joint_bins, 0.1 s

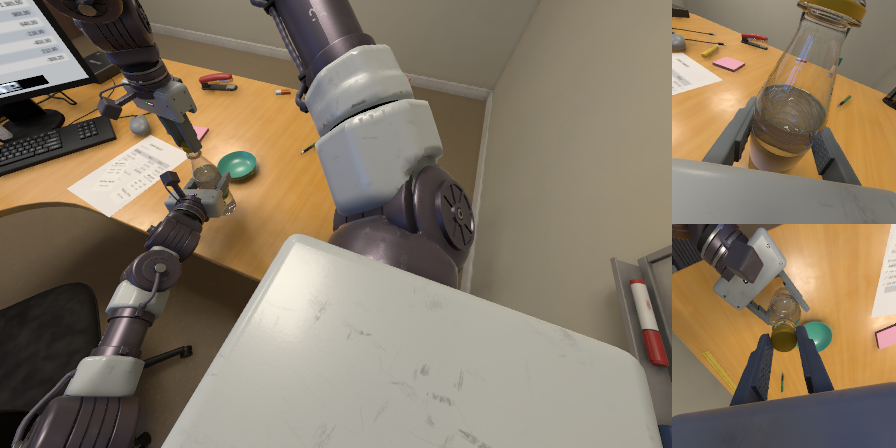R joints -46 145 33 88 -63 35 -132, 540 -357 215, 0 0 -100, 100 -6 0, 30. L joints 52 -13 -75 61 -8 -10 -132, 551 -380 103, 37 -90 -21, -93 -38 0, 60. Torso joints 621. Camera 83 -69 580, 21 -51 -83, -93 -38 0

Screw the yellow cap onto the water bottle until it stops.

127 128 128 129 129 127 129 0 128 128 128 128 128 128 128 137 128
